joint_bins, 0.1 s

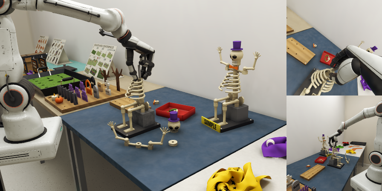R joints -1 -5 114 13 47 -55, 574 92 249, 0 0 -100, 87 48 0, 23, tips 21 44 177, 34 87 178, 9 88 178, -15 60 80, -31 60 72. Torso joints 442. Camera 413 -1126 542, 13 94 -30, 98 -16 -7

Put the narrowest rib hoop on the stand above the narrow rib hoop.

128 126 122 122 136 130 49 128 128 128 128 128 128 128 128 128 128 127 130 127 128 129 128
